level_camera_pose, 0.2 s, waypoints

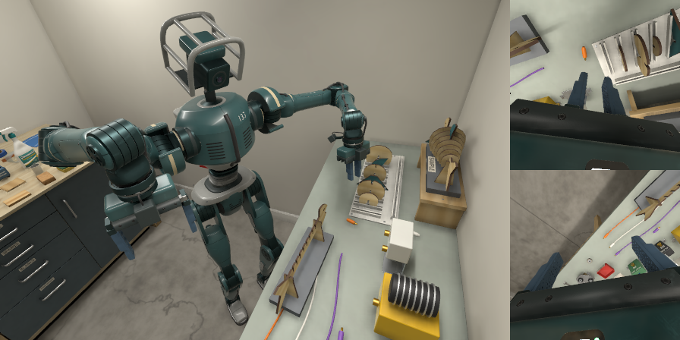R -224 378 338, 0 100 0, 89 0 45, 110. L 292 617 778, 8 99 -15, 88 0 47, 24. Base. Camera 811, -7 58 81, 99 12 0
R444595334500600500589500545110 L573654445508599485588500547024 B500500500

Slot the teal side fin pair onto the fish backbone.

L583660454514598485572500569024
